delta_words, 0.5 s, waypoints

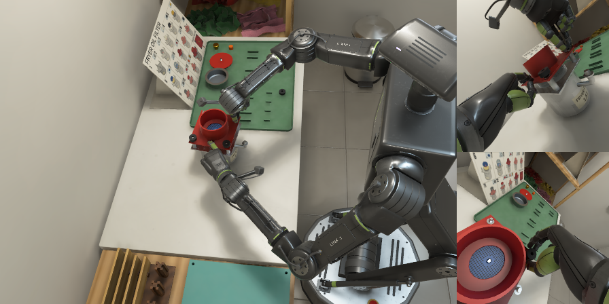R -85 1162 967, 1 100 0, 9 0 100, 26, tips 12 26 124, 24 66 125, 7 67 125, -9 40 64, -21 39 57. L -165 1213 809, -28 82 51, 40 58 -71, 0, tips 33 -78 95, 29 -110 121, 5 -40 64, -10 -38 58, -22 -37 55. Base. Camera 2087, -8 82 57, 100 9 0

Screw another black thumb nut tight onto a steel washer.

R right 1 away 1 ccw 57 open 2t502499500i499502500m500501500r500500502l500500502 L down 4 near 1 tipnear 1t500500500i499507502m500500500r500500500l500500500 B500500500
